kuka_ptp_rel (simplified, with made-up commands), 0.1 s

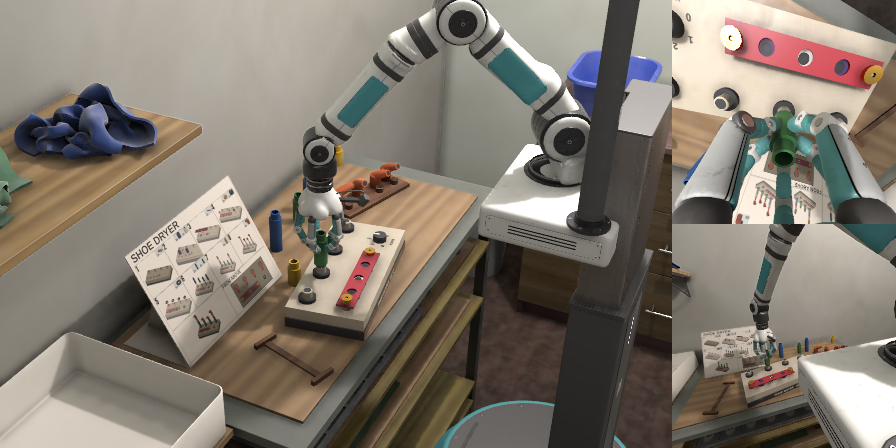R joints -30 37 104 0 39 -30, 519 261 153, -1 0 -100, 51 86 -1, 26, tips 0 -21 147, 20 -7 146, 12 17 146, -13 17 146, -20 -7 146. Torso joints 788. Base. Camera -364 1903 1370, 39 -75 -53, -89 -46 0

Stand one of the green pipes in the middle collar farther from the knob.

PTP_REL {A1 0.01, A2 0.35, A3 0.06, A4 0.00, A5 -0.41, A6 -0.02}
GRIP(10.9)
